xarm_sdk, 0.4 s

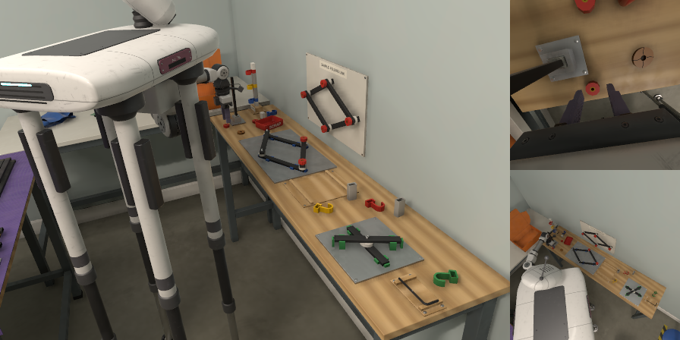R 797 125 47, 1 -1 -100, -72 -69 0, 43. Base. Camera -803 -767 723, 80 38 -47, 39 -92 -9
arm.set_servo_cartesian([797.3, 124.7, 46.8, 179.9, -1.0, -46.0])
arm.set_gripper_position(333)
base.move(0.0, 0.0, 0.0)

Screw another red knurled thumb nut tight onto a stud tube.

arm.set_servo_cartesian([797.2, 126.2, 42.7, 179.8, -1.0, -50.0])
base.move(-0.2, -0.1, 0.0)
